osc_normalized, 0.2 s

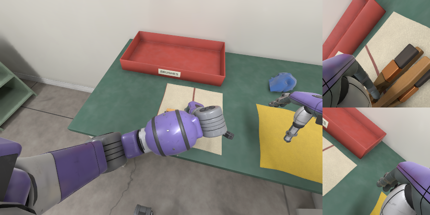R 432 -272 183, 0 0 -100, 99 14 0, 96, tips 15 -12 123, 21 106 124, 4 106 125, -13 107 122. L 451 -19 29, -1 28 -96, -100 -2 1, 10, tips 15 -29 125, 15 -65 126, 6 -43 71, -10 -40 65. Base. Head 15 55. Camera 137 19 548, 55 15 -82, 26 -97 0

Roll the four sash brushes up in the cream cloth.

[0.000, 0.000, 0.000, 0.000, 0.000, 0.000, -1.00, 0.000, 0.000, 0.000, 0.000, 0.000, 0.000, 0.000, 0.000, 0.000, 0.000, 0.000, 0.000, 0.000, 0.000, 0.013, 0.000, 0.000, 0.000, 0.79, 0.000, 0.000, 0.000, 0.000, 0.000, 0.000, 0.001, 0.000, 0.006, 0.000, 0.000, 0.000, 0.000, 0.000, 0.000, 0.000, 0.000]
